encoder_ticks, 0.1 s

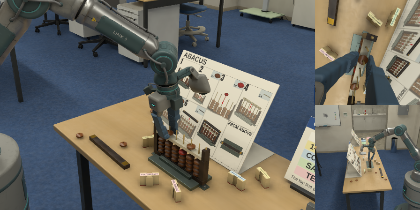R joints 29 33 89 8 51 47, 593 -277 117, 16 3 -99, 97 17 16, 24. Torso joints 46. Base. Camera 54 -1127 709, 44 78 -45, 87 -49 1
2373,2424,3063,2134,2623,2581,24,46,0,0,2048

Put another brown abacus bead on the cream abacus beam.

2373,2424,3063,2135,2623,2581,34,47,0,0,2048
